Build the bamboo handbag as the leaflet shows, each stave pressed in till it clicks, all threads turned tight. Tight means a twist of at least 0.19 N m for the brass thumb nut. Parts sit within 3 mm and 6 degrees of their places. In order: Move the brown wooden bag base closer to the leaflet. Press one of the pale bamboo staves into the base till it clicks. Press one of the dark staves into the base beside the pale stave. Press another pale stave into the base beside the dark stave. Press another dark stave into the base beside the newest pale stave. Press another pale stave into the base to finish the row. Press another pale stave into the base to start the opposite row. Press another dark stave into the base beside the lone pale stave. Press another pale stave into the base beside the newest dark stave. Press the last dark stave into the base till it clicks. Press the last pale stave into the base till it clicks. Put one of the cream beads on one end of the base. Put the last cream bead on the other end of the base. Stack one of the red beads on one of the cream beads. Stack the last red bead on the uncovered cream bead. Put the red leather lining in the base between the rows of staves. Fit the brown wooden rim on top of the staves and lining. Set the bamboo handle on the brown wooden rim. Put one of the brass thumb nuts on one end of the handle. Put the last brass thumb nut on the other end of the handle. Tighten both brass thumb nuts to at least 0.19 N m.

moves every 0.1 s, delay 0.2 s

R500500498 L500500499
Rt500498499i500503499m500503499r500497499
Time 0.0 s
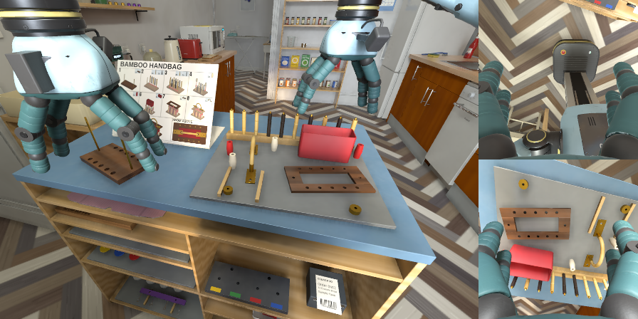C534 R546534352500600500400500497112t519434631i519566631m481566631r481434631e565510285 L458537309500600500600500503112t519566631i519434631m481434631r481566631e407505256 E499533

Rt500490495i500511495m500511495r500489495
Rt500480489i500520489m500520489r500480489
Rt500476484i500524484m500524484r500476484
Rt500482487i500519486m500519486r500481486
hold
Rt500496497
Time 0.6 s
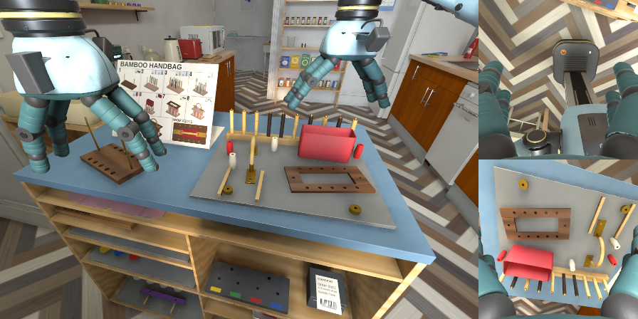C534 R546534352500600500400500497112t519412618i519587620m481587620r481413620e565510285 L458537309500600500600500503112t519566631i519434631m481434631r481566631e407505256 E499533

hold
Ri500501499m500501499r500499499
R501498499 L501497499
R501494499e499496502 L501493499e501494501
R501488499e499489501 L501488498e501488501
R500481498e500481501 L500481498e500481501
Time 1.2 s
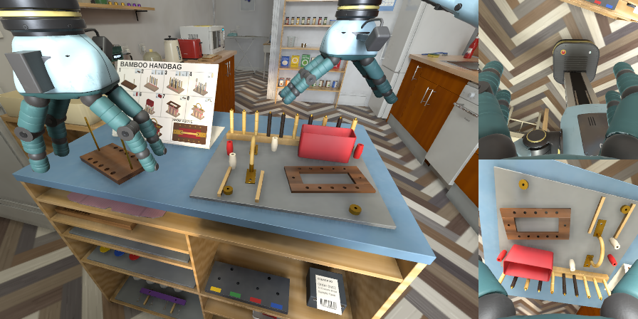C534 R546534352500600500400500497112t519405613i519594613m481594613r481406613e565510285 L458536309500600500600500503112t519566631i519434631m481434631r481566631e407505256 E499533

R500475498e498478502 L500475498e501477501
R500469498e495478504 L500469499e502474501
R500468499e493478505 L500468499e503473501
R500471499e495477503 L500470499e502473501
R500473498e498476502 L501473499e501474501
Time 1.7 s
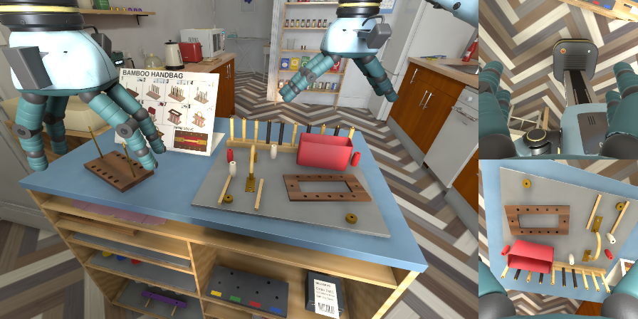C534 R546533352500600500400500497112t519405613i519594613m481594613r481406613e565511285 L458535309500600500600500503112t519566631i519434631m481434631r481566631e407506256 E499533

R501474498e499475501 L501474499e501474501
R501473498e499476502 L501474499e501474501
R501473499e498476502 L501473499e501474501
R500473499e498476502 L500473499e500474501
R500473498e499475501 L500473498e500474501
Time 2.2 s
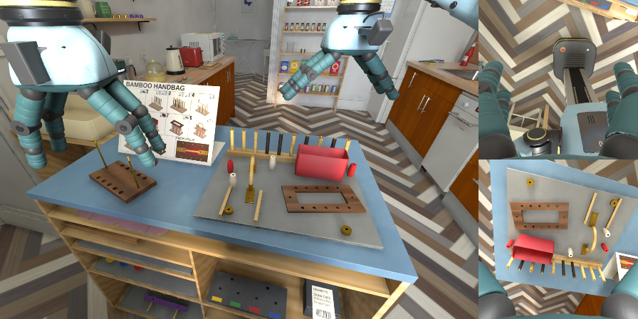C534 R546532352500600500400500497112t519405613i519594613m481594613r481406613e564512285 L458535309500600500600500503112t519566631i519434631m481434631r481566631e408506256 E499533

R500475498e501474500 L500475498e500475501
R501474498e500475501 L501474498e501474501
R501475498e499475501 L501474499e501474501
R501474498e498476502 L500473499e501474501
R500475498e499476501 L500474499e500475501
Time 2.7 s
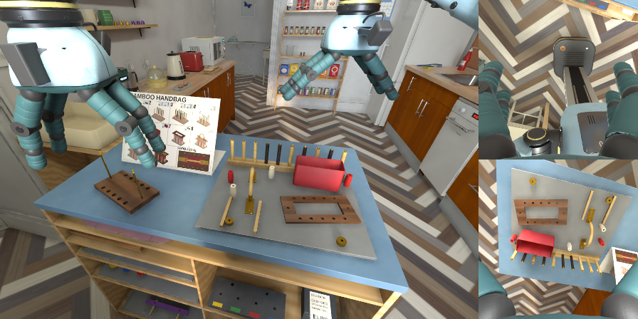C534 R546532352500600500400500497112t519405613i519594613m481594613r481406613e564512285 L458535309500600500600500503112t519566631i519434631m481434631r481566631e408506256 E499533

R500475498e499476502 L500474499e500475501
R500475498e500476501 L500475499e500475502
R501477498e501475500 L501477499e500475501
R501481498e504474499 L501481498e498476501
R501487498e504481499 L501487498e499483501
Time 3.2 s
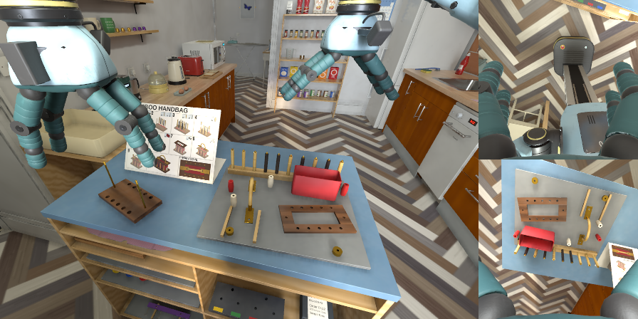C534 R546532352500600500400500497112t519405613i519594613m481594613r481406613e564511285 L458535309500600500600500503112t519566631i519434631m481434631r481566631e408506256 E499533

Re502490500 L500493498
hold
hold
hold
R500499498
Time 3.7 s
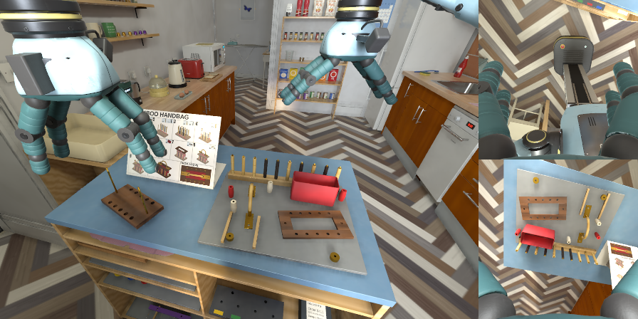C534 R546534352500600500400500497112t519405613i519594613m481594613r481406613e566510285 L458537309500600500600500503112t519566631i519434631m481434631r481566631e407505256 E499533

hold
L499499498t500493500i500507500m500507500r500493500
L491501496t500488500i500512500m500512500r500488500e491507502
L479506493t500488500i500512500m500512500r500488500e480515500
L461520487t500489500i500511500m500511500r500489500
L447534483t500489500i500511500m500511500r500489500e452541486
L441542480t500489500i500511500m500511500r500489500e450551482
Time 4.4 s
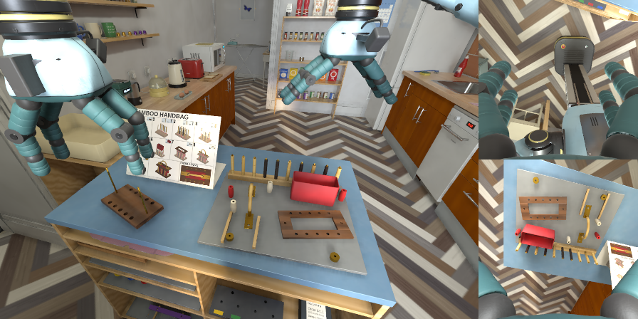C534 R546534352500600500400500497112t519405613i519594613m481594613r481406613e565510284 L455537308500600500600500503095t519555631i519444631m481444631r481556631e404507256 E499533

L445542481t500489500i500511500m500511500r500489500
L462535487t500489500i500511500m500511500r500489500
L480526492t500489500i500511500m500511500r500489500
L495515497t500490500i500511500m500511500r500489500
Lt500495500i500505500m500505500r500495500
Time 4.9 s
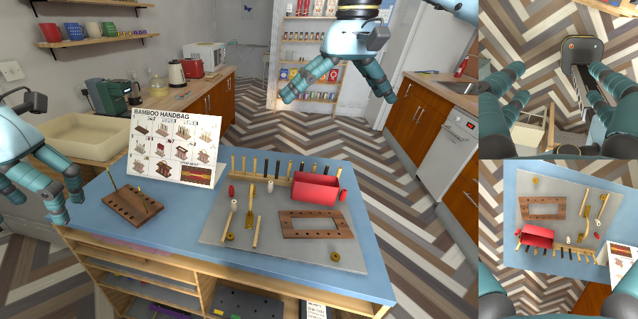C534 R546534352500600500400500497112t519405613i519594613m481594613r481406613e566510285 L433553301501600501600499503062t519538631i519460631m481460631r481541631e385527248 E499533

L502501499500500501500t500497500i500505500m500505500r500495500
Lt500496499i500506499m500506499r500494499
Lt500488497i500517496m500517496r500483496
L500499498t500496499i500507499m500507499r500493499
Lt500503501i500498501m500498501r500502501
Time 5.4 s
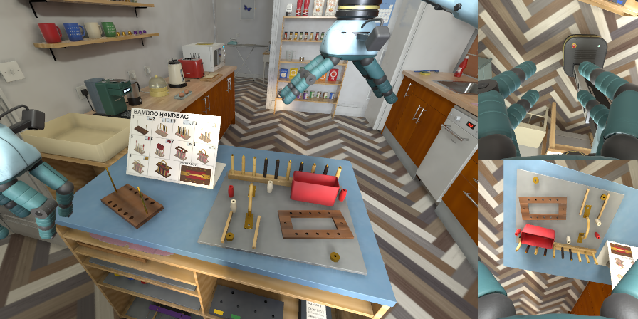C534 R546534352500600500400500497112t519405613i519594613m481594613r481406613e565510285 L431557300500600500600500503044t519529631i519469632m481469632r481531632e383530247 E499533

B501500503
B505500511
Lt500502500i500497500m500497500r500503500 B511501523
B517502535
B522503546
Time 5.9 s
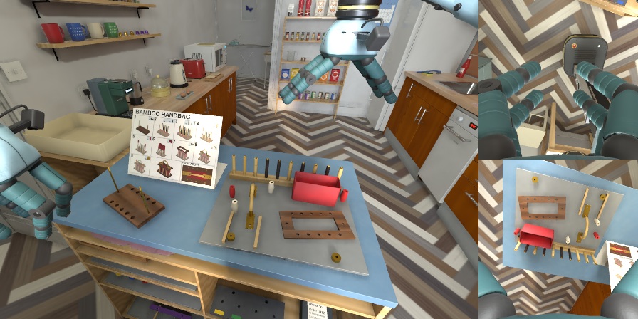C534 R546534352500600500400500497112t519405613i519594613m481594613r481406613e565510286 L431557300500600500600500503036t519527631i519474631m481474631r481526631e383530247 E499533

B527503556
B530504564
B533505571
B536505576
B537505580
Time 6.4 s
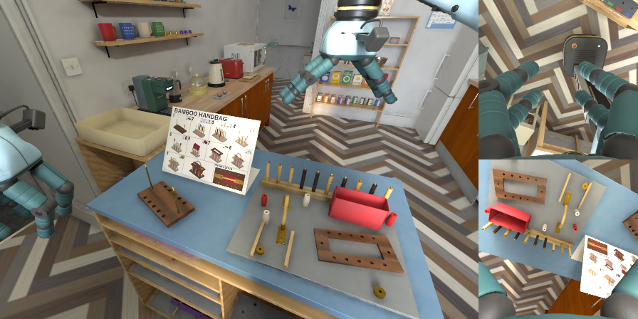C534 R546534353500600500400500497112t519405613i519594613m481594613r481406613e563510288 L431557300500600500600500503040t519528631i519472631m481472631r481528631e382530246 E499533

B538506582
B538506581
B537505579
B535505575
B532505569
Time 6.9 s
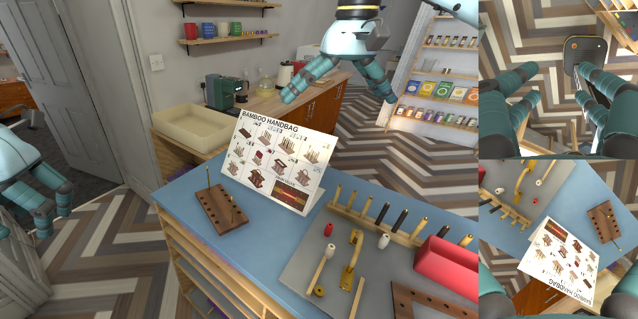C534 R546534352500600500400500497112t519405613i519594613m481594613r481406613e565510285 L431557300500600500600500503040t519528631i519472631m481472631r481528631e383530247 E499533

B529504561
B525503553
B520502543
B515501532
B510501520
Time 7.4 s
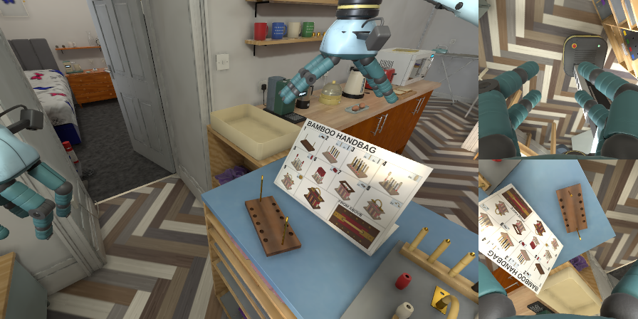C534 R546534352500600500400500497112t519405613i519594613m481594613r481406613e564510286 L431557300500600500600500503040t519528631i519472631m481472631r481528631e383530246 E499533

B504500509
hold
hold
hold
hold
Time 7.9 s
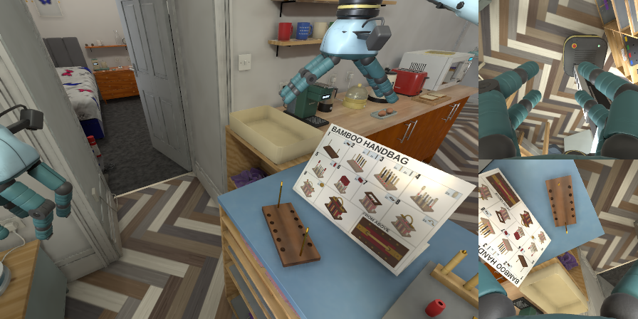C534 R546534352500600500400500497112t519405613i519594613m481594613r481406613e566509284 L431557300500600500600500503040t519528631i519472631m481472631r481528631e383530246 E499533

hold
hold
hold
hold
E498501
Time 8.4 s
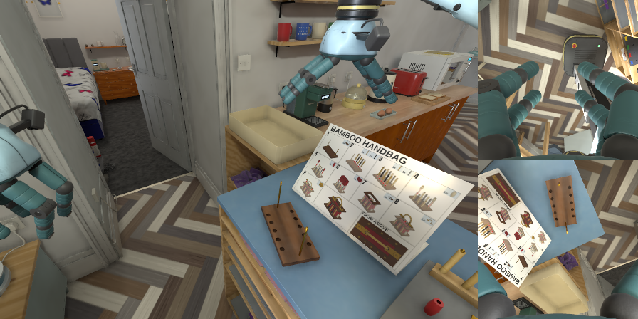C534 R546534352500600500400500497112t519405613i519594613m481594613r481406613e565510284 L431557300500600500600500503040t519528631i519472631m481472631r481528631e383530247 E499533

E483507
E454519
E419534
E388546
E370554
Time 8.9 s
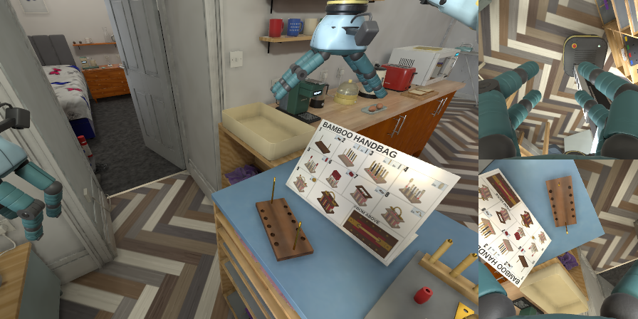C535 R539533355500600500400500491112t519405613i519594613m481594613r481406613e562509289 L427557296500600500600500509040t519528631i519472631m481472631r481528631e382530240 E496535

E368554
E382549
E411537
E447522
hold
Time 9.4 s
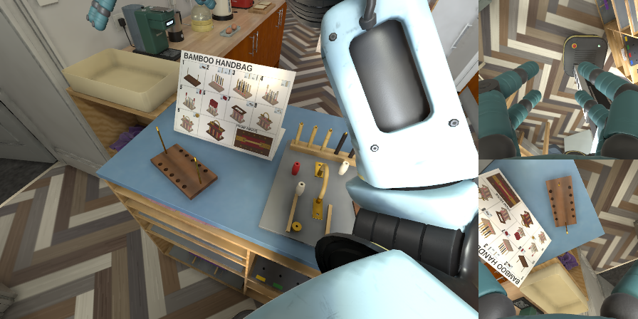C549 R466529357500600500421500439112t519405613i519594613m481594613r481406613e521505313 L404552247500600500579500561040t519528631i519472631m481472631r481528631e396525176 E464548

hold
hold
hold
hold
hold
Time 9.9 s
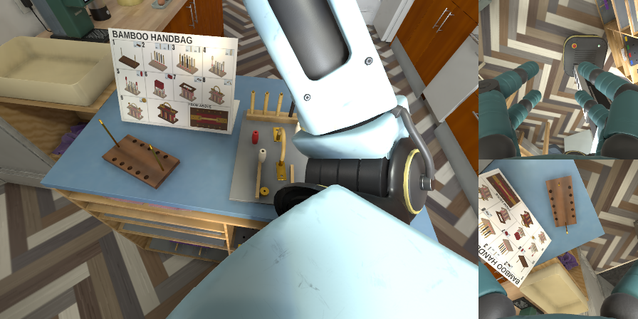C554 R437527345500600500438500422112t519405613i519594613m481594613r481406613e501503317 L403551224500600500562500578040t519528631i519472631m481472631r481528631e412523153 E449554

R502504498500498500500t500509506i500491506m500491506r500509506
R500512498500497500500t500513509i500487509m500487509r500513509
R492535501500494500500i500488508m500488508r500512508e507509518
R484559505500492500500t500501500i500497502m500497502r500503502e503521528
R478576508500492501500t500509505i500484508m500484508r500516508e499528530
R478583509500493501500t500503501i500497501m500497501r500503501e496532527
R480585508500494501500t500504502i500497501m500497501r500503501e493534524
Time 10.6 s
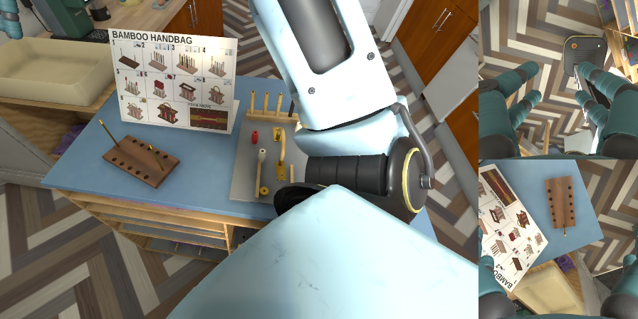C554 R435534346501600500442501419112t519417621i519583621m481583621r481417621e503506322 L403551224500600500562500579040t519528631i519472631m481472631r481528631e412523153 E449554

R483585507500495501500i500502499m500502499r500498499
R485585507500496501500e488540518
R486586507e486543514
R486587507500498501500
R487587507500498501500
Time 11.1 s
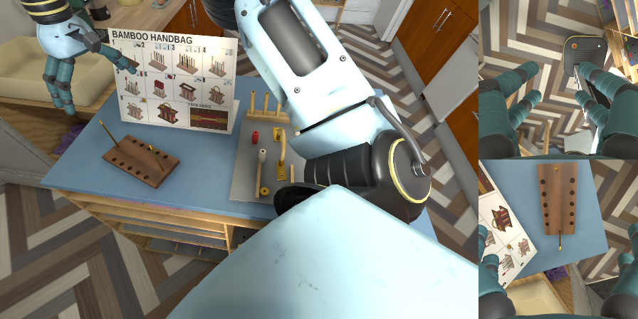C554 R425574349501600500450500413112t519422623i519578624m481578624r481422624e499520331 L403551224500600500562500579040t519528631i519472631m481472631r481528631e413523153 E449554

R488582507
R491575507
R493559505
R496543503
R498524502
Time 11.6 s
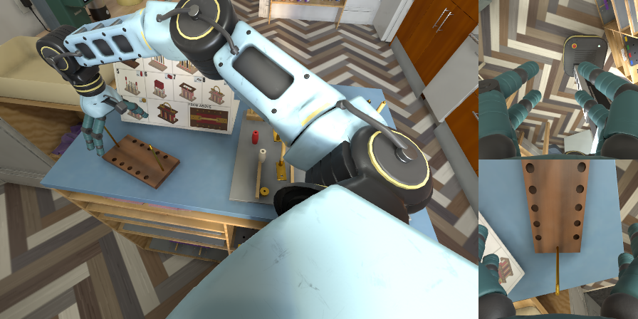C554 R419611352501600499453500412112t519422623i519578624m481578624r481422624e491540333 L403551224500600500562500579040t519528631i519472631m481472631r481528631e413523153 E449554

R500511501501499501500
hold
hold
hold
hold
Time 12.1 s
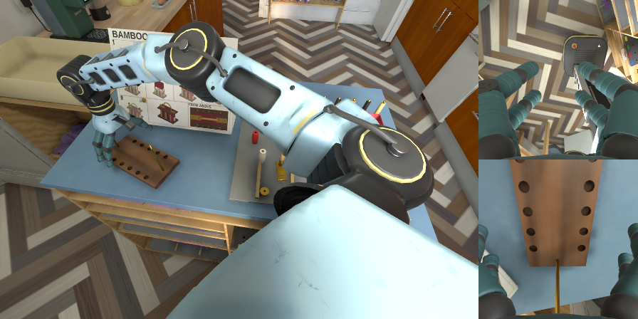C554 R417623353500600500453500412112t519422623i519578624m481578624r481422624e488547331 L403551224500600500562500579040t519528631i519472631m481472631r481528631e413523153 E449554

hold
R503498500
hold
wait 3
R501508499
R501516500
